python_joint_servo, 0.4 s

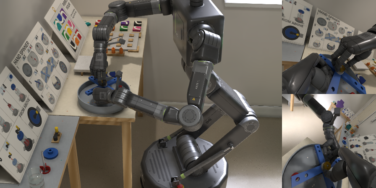R joints 79 23 -82 95 82 -56 -6, 458 51 108, 0 0 -100, 25 97 0, 23, tips 15 28 124, 24 67 125, 7 65 125, -10 42 58, -21 40 53. L joints 28 44 -38 104 86 -36 31, 465 85 74, -15 -85 -50, -98 18 0, 0, tips 21 -44 80, 19 -41 121, 6 -44 74, -10 -41 66, -22 -39 60. Torso joints 281. Base. Camera 570 1677 1162, -15 -81 -57, -98 18 0
right.servo_j([1.385, 0.406, -1.435, 1.657, 1.425, -0.983, -0.110])
right.gripper.move(0.023)
right.move_thumb(0.015, 0.028, 0.124)
right.move_index(0.024, 0.067, 0.125)
right.move_middle(0.007, 0.065, 0.125)
right.move_ring(-0.010, 0.042, 0.058)
right.move_little(-0.021, 0.040, 0.053)
left.servo_j([0.482, 0.775, -0.668, 1.810, 1.496, -0.630, 0.536])
left.gripper.move(0.000)
left.move_thumb(0.021, -0.044, 0.080)
left.move_index(0.019, -0.041, 0.121)
left.move_middle(0.006, -0.044, 0.074)
left.move_ring(-0.010, -0.041, 0.066)
left.move_little(-0.022, -0.039, 0.060)
torso.move(0.281)
base.move(0.000, 0.000, 0.000)

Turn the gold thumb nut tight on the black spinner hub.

right.servo_j([1.368, 0.388, -1.456, 1.840, 0.919, -1.159, 0.762])
right.gripper.move(0.007)
right.move_thumb(0.017, 0.037, 0.122)
right.move_index(0.023, 0.061, 0.124)
right.move_middle(0.006, 0.063, 0.124)
right.move_ring(-0.010, 0.042, 0.059)
right.move_little(-0.022, 0.041, 0.053)
left.servo_j([0.482, 0.771, -0.673, 1.810, 1.487, -0.628, 0.541])
left.move_index(0.017, -0.044, 0.123)
left.move_ring(-0.010, -0.040, 0.067)
